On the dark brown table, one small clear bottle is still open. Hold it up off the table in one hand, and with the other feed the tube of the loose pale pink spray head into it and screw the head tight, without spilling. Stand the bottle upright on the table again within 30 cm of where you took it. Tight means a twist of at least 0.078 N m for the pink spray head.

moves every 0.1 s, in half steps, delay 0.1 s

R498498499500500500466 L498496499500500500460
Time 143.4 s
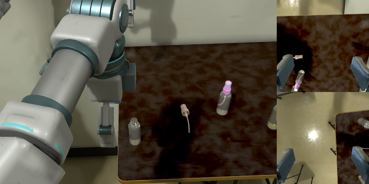C540 R482600349501600500505500600096e453562276 L489607460500600500504500600096e419567496

R498502501503504503500 L504500493500504500460
R499508502508510506500 L516508483500510500460
R501514504513516511500 L530516474500518500472
R504520507519520516500 L539522467500524500500
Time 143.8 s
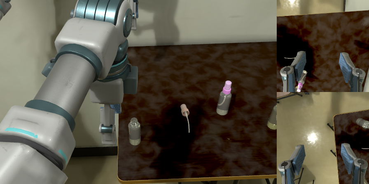C540 R482602350496600506512495599062e453564275 L493610457499600500512501599052e423566494

R503524510521524517500 L544524464499526498500
R503526510519526518500 L542526464501526498500
R501526512519524518500 L539524465502526499500
R502526514521524517500 L539524467500528500500e543498466
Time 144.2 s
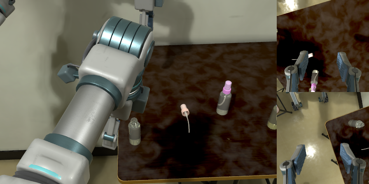C540 R483608353485596522532483593062e455572271 L503616450499600500532500595052e433565487

R502526514521524517500 L538526470499528498500e539498467
R502526514521524517500 L534526471499526498500
R502526514521526517500 L532526473499526498500
R502526514519526518500 L532524473499528498500
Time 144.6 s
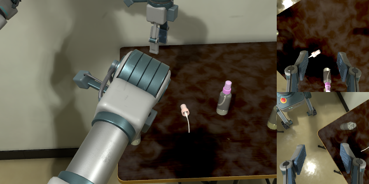C540 R484615357478589541552475582062e455580267 L512623444499600500551500586052e441566481

R502526514519524518500 L530524474499526498500
R502528514521524517500 L528524474499526498500
R502528516521524517500 L527526476499528498500
R502528516521526517500e494538485 L524526479502526499500
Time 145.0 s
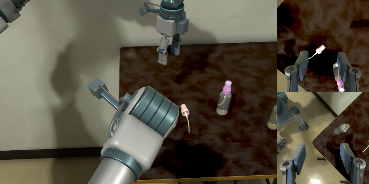C540 R486621360475578558569473567062e454590263 L519629439499600500568501573052e448569475

R502528516521526517500 L522524480502526499500
R502528516521524517500 L522524480499526498500
R503530518521524517500 L520526482499526498500
R503530518519526518500 L519526485499528498500
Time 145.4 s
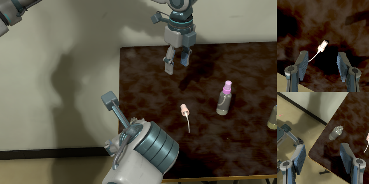C540 R487628365478564574584474548062e452599259 L524636435499600500581500558052e453573470

R503530518519526518500 L516524483499528498500
R501530518521524517500 L512524484500526500500e524514471
R501530518521524517500 L512524489502526499500
R503532518521526517500 L512524489499526498500
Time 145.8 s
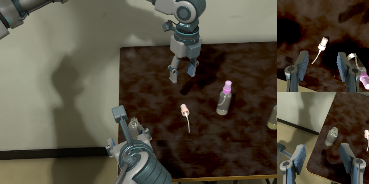C540 R488636369485549586595482527062e449609257 L528642432499600500592500540052e457576466

R503532520521526517500 L510524489499526498500
R503532520519524516500 L508526492500526500500
R503532520519524516500 L506524492500528500500
R502532522521524517500 L504526493500528500500
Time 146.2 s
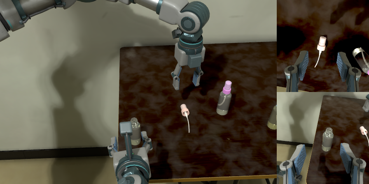C540 R489644374497534594600492506062e445619256 L531648430499600500598501520052e459580463

R502532522516520514500 L503528495499520498500
R499534521510512508500 L501530498499510498500
R500524515505506503500 L499522498
L498508499
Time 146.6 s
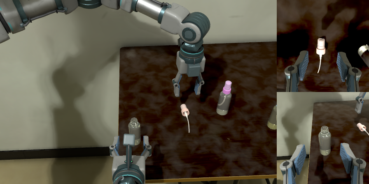C540 R490651378504526597600500496062e443628259 L532655429500600500600500510052e460584462

R498498501
hold
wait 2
R498496499
R495494497 L495494497
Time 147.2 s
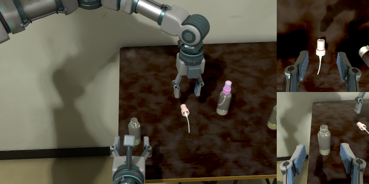C540 R490651378504526597600500496062e443628259 L532655429500600500599500510052e460584463

hold
R498494499
hold
hold
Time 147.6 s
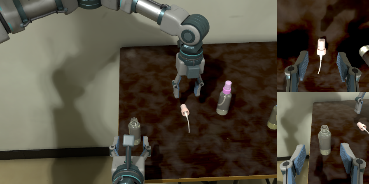C540 R490651378504526597600500496062e443628259 L531655429500600500599500510052e460584463

L496512491502500499494e509506485
L495530483e511514480
L497544480e515524478
L497550482e513526478
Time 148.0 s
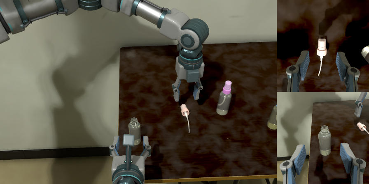C540 R490651378504526596600500496062e443628259 L531660427500600501599500510046e461586460

L497542488e509528485
L496530493e507524488
L495518497
L496510499500502500470
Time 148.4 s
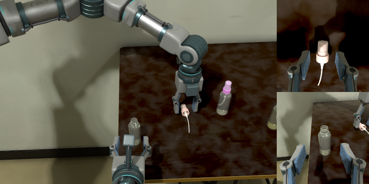C540 R490651378504526596600500496062e443628259 L531669425500600501599500510046e463590459

hold
L498498499
hold
hold
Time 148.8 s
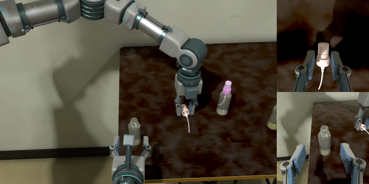C540 R490651378504526597600500496062e443628259 L531670425500600501600500509022e463591459

hold
hold
L498472499
L497444497
L494422493499500498500
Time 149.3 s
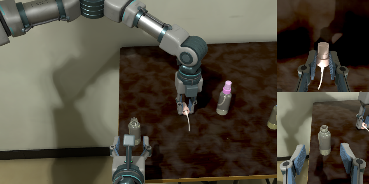C540 R490651378504526597600500496062e443628259 L531665425500600501600500509022e462588460

L492412492499504496500e493456504
L492422492501512487500
L494442491505520478500
L496454491506524474500
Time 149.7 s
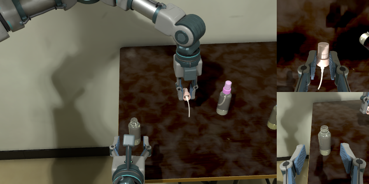C540 R490651378504526597600500496062e443628259 L530649423510599501599490500022e458578465

L496456491504524474500
L493458489504524474500
L493458487504526474500
L493458487504526474500
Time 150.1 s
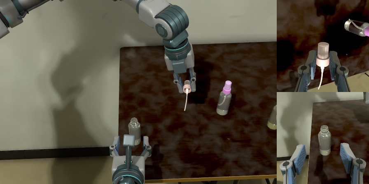C540 R490651378504526597600500496062e443628259 L529640421530595501594470481022e452574471

L493460487504524474500
L490462486504524474500e480488520
L490464484503524472500e478486520
L490464484503524472500e480494520
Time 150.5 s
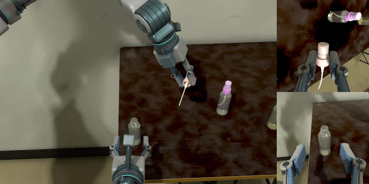C540 R490651378504526597600500496062e443628259 L527632418549587496580453463022e446570477

L490466484504526474500
L489468482504526474500
L489468482506524474500
L489468482505524472500
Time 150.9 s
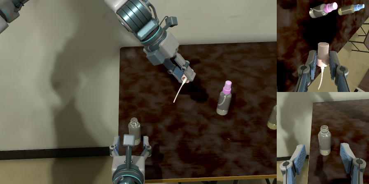C540 R490651378504526597600500496062e443628259 L526626414564576488561440448022e441571482

L489470480503524472500
L487472481504524474500
L487474481504526474500
L487474481503526472500
